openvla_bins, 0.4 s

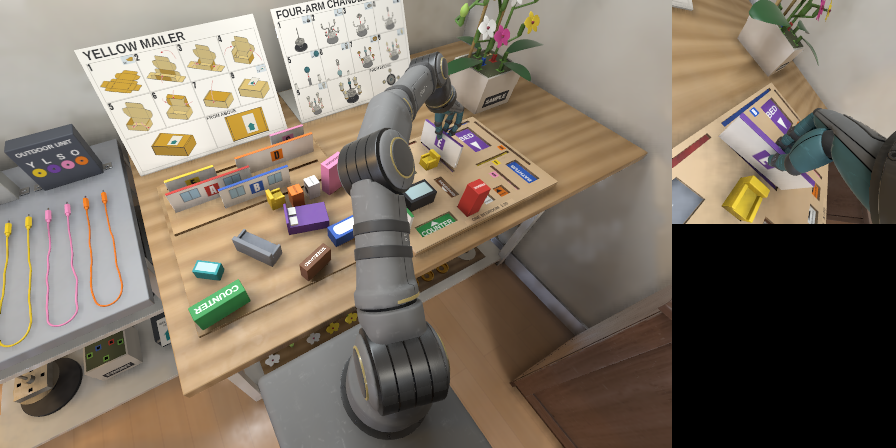R 274 -229 822, 3 64 77, 88 -39 28, 4, tips 13 28 105, 18 44 106, 4 46 106. Base. Camera 613, 0 -60 -80

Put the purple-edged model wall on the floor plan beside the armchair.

128 129 129 128 135 131 0 128 128 128 128 128 128 128 128 128 128 128 128
